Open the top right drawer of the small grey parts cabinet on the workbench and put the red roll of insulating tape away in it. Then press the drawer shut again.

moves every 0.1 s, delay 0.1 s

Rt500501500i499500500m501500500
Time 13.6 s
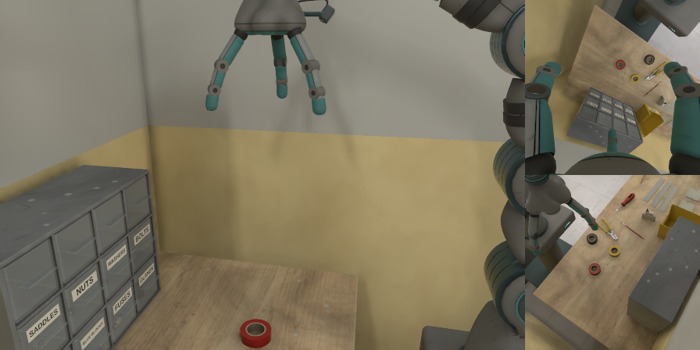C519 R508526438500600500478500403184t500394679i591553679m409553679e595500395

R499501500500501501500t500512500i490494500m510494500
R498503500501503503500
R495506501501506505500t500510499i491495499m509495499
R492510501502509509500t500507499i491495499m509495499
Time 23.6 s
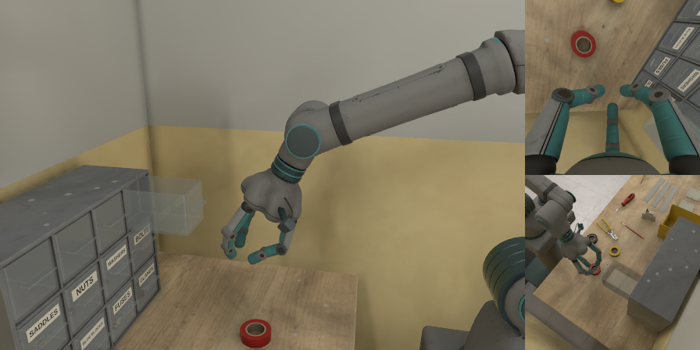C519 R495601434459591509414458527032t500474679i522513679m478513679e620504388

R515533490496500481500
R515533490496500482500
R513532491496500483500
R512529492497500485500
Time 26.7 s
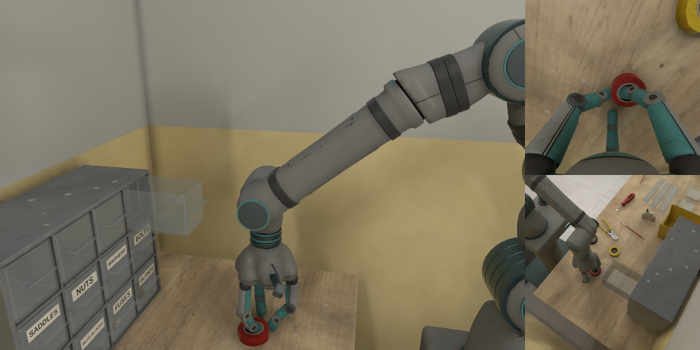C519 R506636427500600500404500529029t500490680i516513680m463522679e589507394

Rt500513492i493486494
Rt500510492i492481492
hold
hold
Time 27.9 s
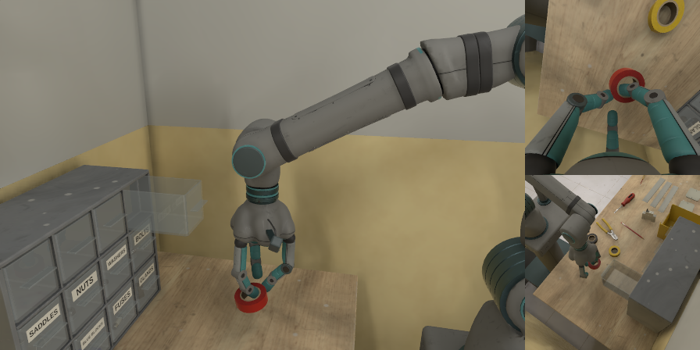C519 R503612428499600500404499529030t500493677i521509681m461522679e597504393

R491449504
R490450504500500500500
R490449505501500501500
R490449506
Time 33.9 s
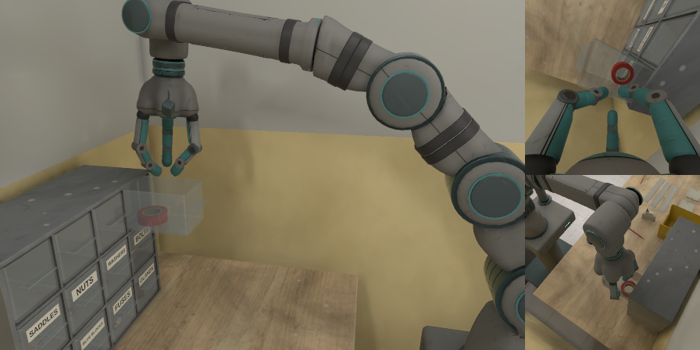C519 R456560452489599502405488530037t500481678i519511679m461522679e557518406

R521494496502503510500
R522499495502503511500e552472485
R525499494501503512500e555474484
R528501493501503513500
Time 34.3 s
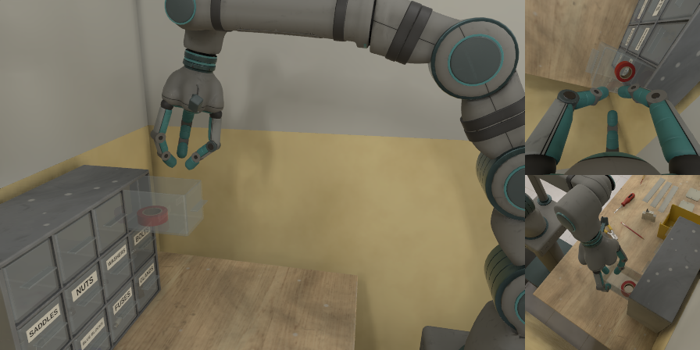C519 R465557450473596505410473533037t500481678i519511679m461522679e576507401

R529501493502504514500
R529502493502504514500
R529504493502504514500
R523513494502504513500
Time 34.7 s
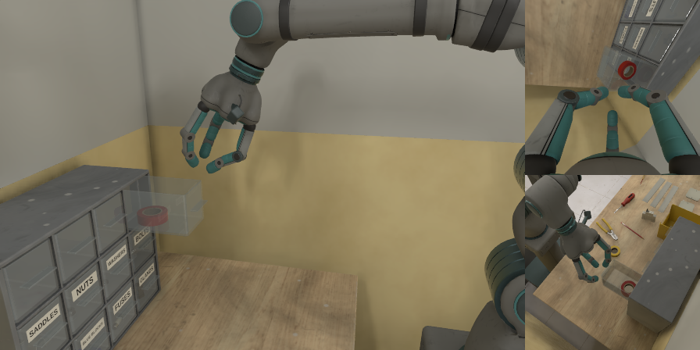C519 R477557447453588510420453537037t500481678i519511679m461522679e602500393

R516523495501503512500
R507533495500503511500
R502537496500503509500
R500530498500502506500
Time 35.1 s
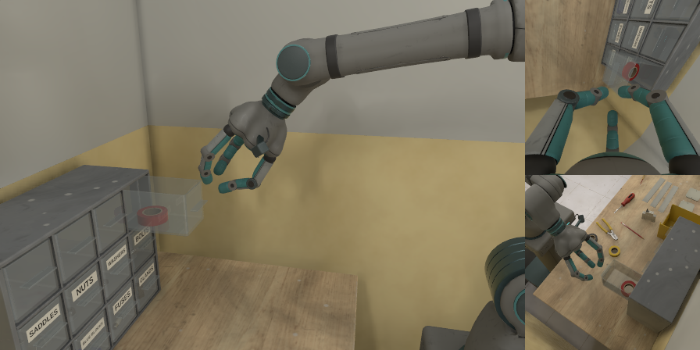C519 R482569445439578514432439540037t500481678i519511679m461522679e620501387

R499517499500501504500
R499508499
R500502500500500501500
hold
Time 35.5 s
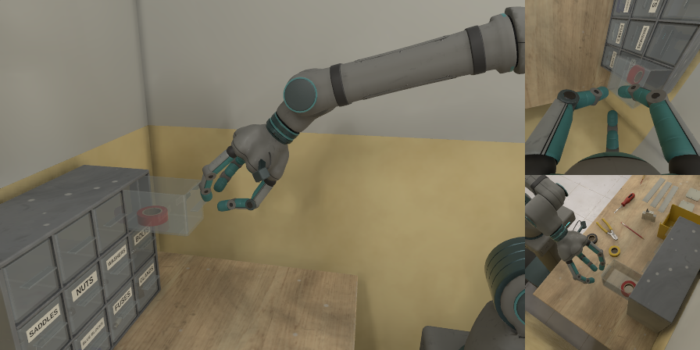C519 R482576445435574515436435541037t500481678i519511679m461522679e621501387

hold
R495499501
R490499502
R483500503
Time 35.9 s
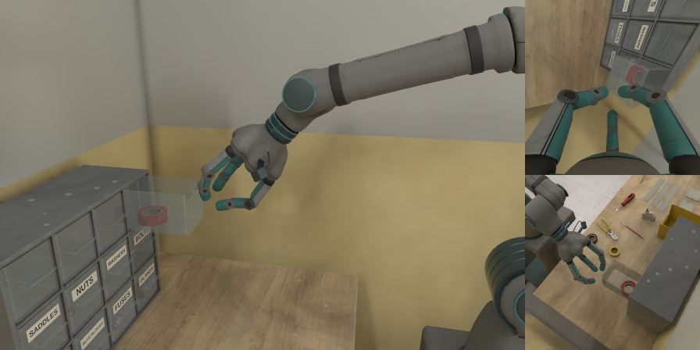C519 R480575445435574515436435541037t500481678i519511679m461522679e621501387

R477500505
R471500507
R466500508i501500501
R465500508
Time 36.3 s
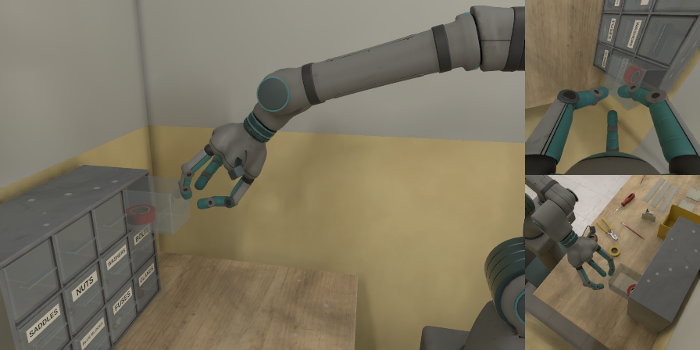C519 R469575448435575515436436541037t500481678i519511679m461522679e611501390

R465500508
R468499507i501500501
R472500506
R479499505i500501500
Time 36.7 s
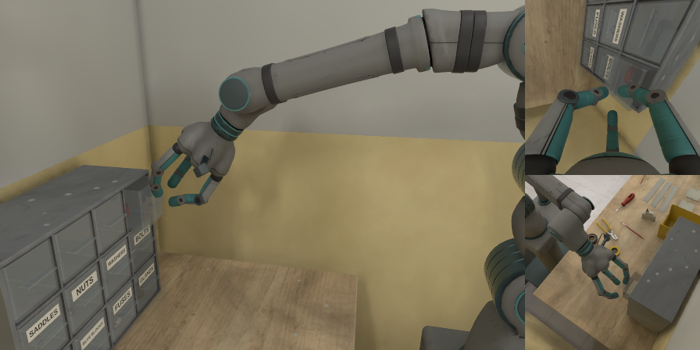C519 R455575451435575515435436541037t500481678i519510679m461522679e596501395

R485500504i500501499
R490499502i499501499
R493500502
R496499501
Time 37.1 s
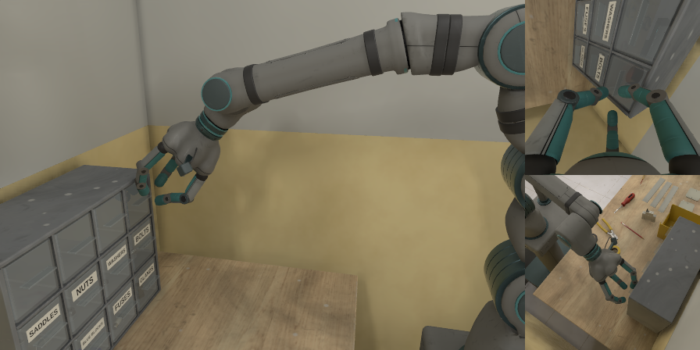C519 R448575452435574515436436541037t500481678i519511679m461522679e589503397

Ri500500501
Ri501501501
Ri503502502
Rt500486500i511507500m511494500
R505498499t500478500i525515500m501500500
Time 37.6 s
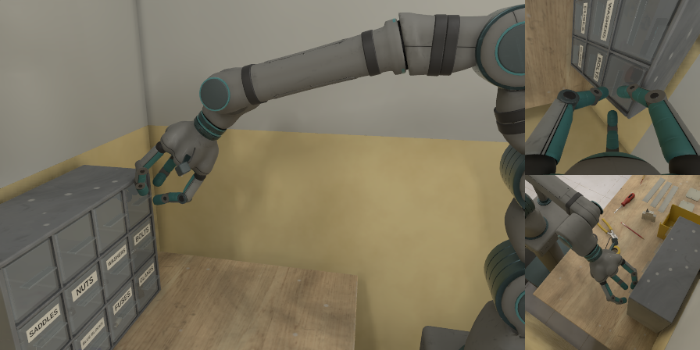C519 R448575453435574515436435541036t500481678i518510678m461522679e589503397

R512495497t500465501i534521499m489507500
R522490495t500464501i547529496m474515500
R532488493t500463501i553533491m468518500
R540484491t500463499i538522497m466519499
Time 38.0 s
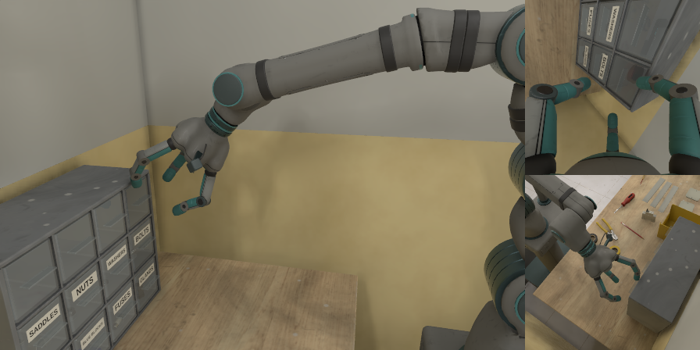C519 R455572451434574515436435541104t500440680i558534677m449530680e594502395

R544483490t500461499i524514502m466519499
R542483490t500472499i506503506m480512500
R537486491i504502504m486508499
R526491494i501500502
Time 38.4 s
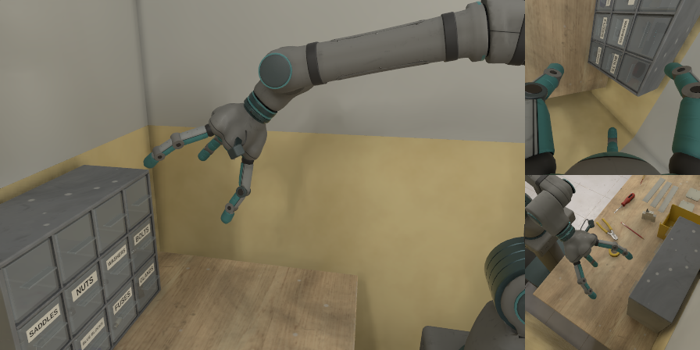C519 R473565447434574515436435541184t500397679i590553678m413550679e613500390

R515494496t500498500
R507498498t500499500
hold
hold
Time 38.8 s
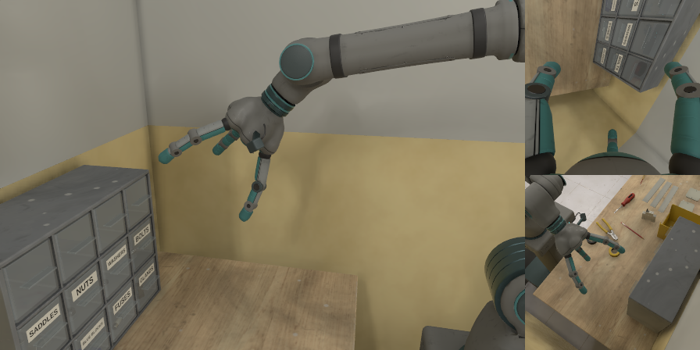C519 R479563445434574515436435541184t500394679i592553679m408553679e621501387

hold
hold
hold
hold
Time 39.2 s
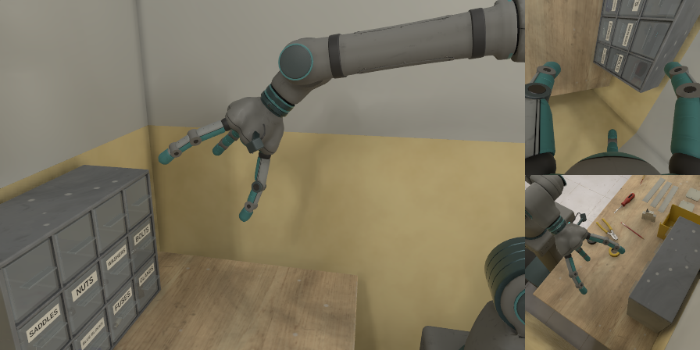C519 R479563445435574515436435541184t500394679i592553679m408553679e621501387

hold
hold
hold
hold
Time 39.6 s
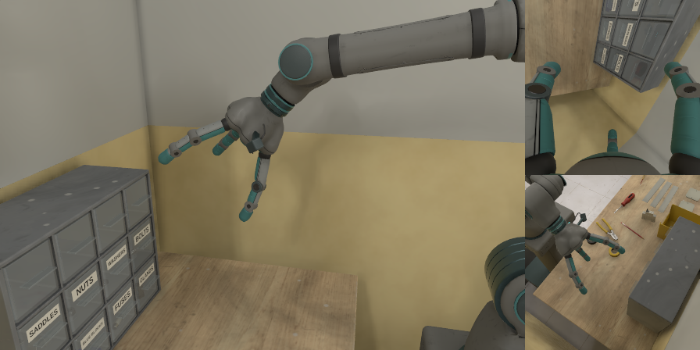C519 R479563445435574515436435541184t500394679i592553679m408553679e621501387

done
